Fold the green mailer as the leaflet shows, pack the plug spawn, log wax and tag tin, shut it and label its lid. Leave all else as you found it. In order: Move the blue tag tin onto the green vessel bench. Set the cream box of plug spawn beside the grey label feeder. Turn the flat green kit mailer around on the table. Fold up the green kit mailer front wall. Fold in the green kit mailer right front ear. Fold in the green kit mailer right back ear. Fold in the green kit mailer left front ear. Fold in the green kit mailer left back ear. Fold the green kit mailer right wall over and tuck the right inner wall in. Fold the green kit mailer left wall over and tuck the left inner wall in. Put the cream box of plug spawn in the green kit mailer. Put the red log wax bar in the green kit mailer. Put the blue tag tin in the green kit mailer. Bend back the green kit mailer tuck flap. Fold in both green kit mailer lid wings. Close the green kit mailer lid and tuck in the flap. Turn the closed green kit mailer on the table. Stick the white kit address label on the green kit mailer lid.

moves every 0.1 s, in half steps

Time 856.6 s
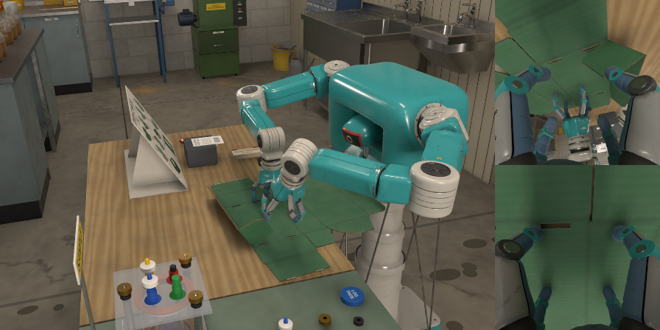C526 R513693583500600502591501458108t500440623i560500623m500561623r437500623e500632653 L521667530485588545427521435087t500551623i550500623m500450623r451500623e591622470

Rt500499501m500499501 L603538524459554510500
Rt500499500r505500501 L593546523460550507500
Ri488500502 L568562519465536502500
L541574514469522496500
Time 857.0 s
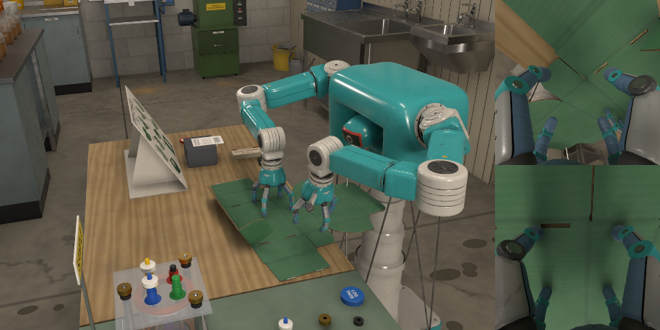C526 R513693583500600502591501458108t500440624i560500623m500561623r438500623e500632653 L539676534491596525408502460086t500550623i550500623m500450623r451500623e593621469

Rr506500501 L515576507477510493500
Rm500499500 L501568504484502495500
L496550501492500496500
L499530503
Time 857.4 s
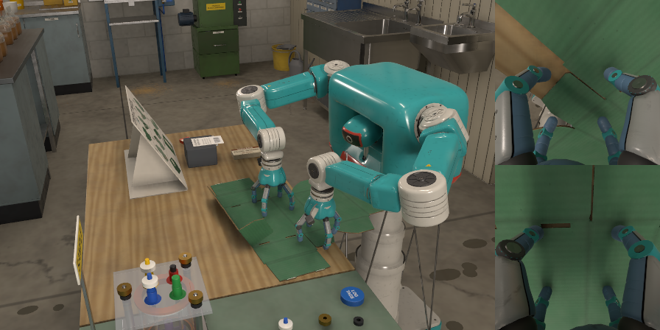C526 R513693583500600501591500458108t500440623i560500623m500561623r438500623e500632653 L543691535496599510406499466086t500550623i550500623m500450623r451500623e587629472

Rt500498500r507500501 L498512501
L500510500
Rm500498500 Li500500502
Ri489500503
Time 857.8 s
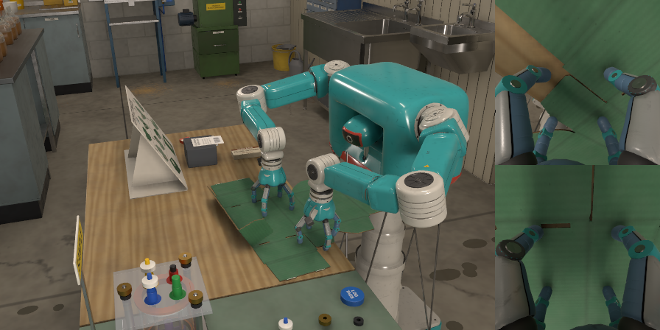C526 R513693583500600501591501458109t500439623i560500623m500561623r438500623e500632653 L543693535497600508406499467086t500550623i550500621m500450623r451500623e586629473

Rr507500501 L499508504504498501500i500500503
Ri489500502 L502506512e498500501
Rm500499500 L507504519504496501500
Rm500501500r507500501 L510504522
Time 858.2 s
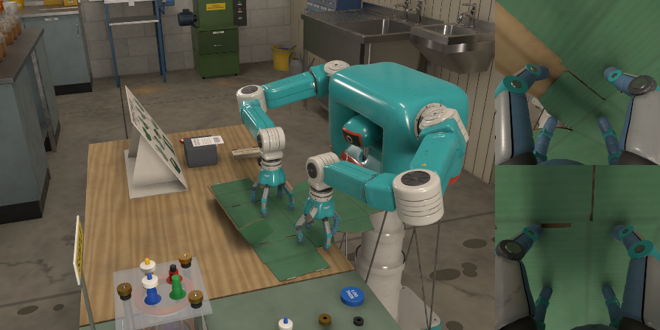C526 R513693583500600501591500458108t500438623i561500623m500560623r439500623e500632653 L543692537496600507406499465086t500550623i554500623m500450623r451500623e585628474

Rt500500499 L508502523506496500500i495500502
L503502520i493500502
L496504520i492500501
Rt500501500m500501500 L495504521i489500501
